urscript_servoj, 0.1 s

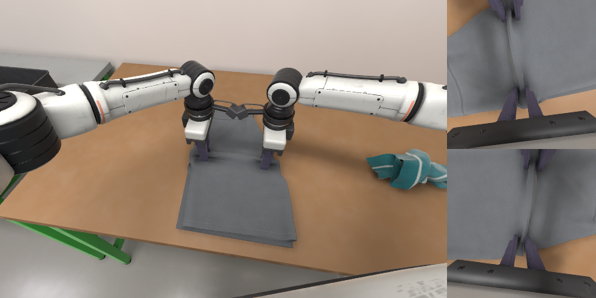R joints 76 39 -91 95 78 -81 -15, 475 -186 817, 0 0 -100, 95 -31 0, 21. L joints 81 0 -98 57 87 -78 -50, 532 -13 817, 1 0 -100, -95 30 -1, 21. Torso joints 362. Base. Head -9 52. Camera 143 -11 1325, 61 -9 -78, -15 -99 0
servoj([1.3310, 0.6849, -1.5933, 1.6511, 1.3693, -1.4135, -0.2697]) # right
rq_move(213) # right
servoj([1.4195, 0.0073, -1.7161, 0.9928, 1.5173, -1.3640, -0.8761]) # left
rq_move(213) # left
set_torso([0.362])
set_base([0.000, 0.000, 0.0000])
set_head([-0.1509, 0.9017])

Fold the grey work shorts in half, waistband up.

servoj([1.3266, 0.6849, -1.5962, 1.6471, 1.3667, -1.4093, -0.2723]) # right
rq_move(215) # right
servoj([1.4123, 0.0087, -1.7198, 0.9925, 1.5137, -1.3586, -0.8760]) # left
rq_move(216) # left
set_base([0.000, 0.000, -0.0002])
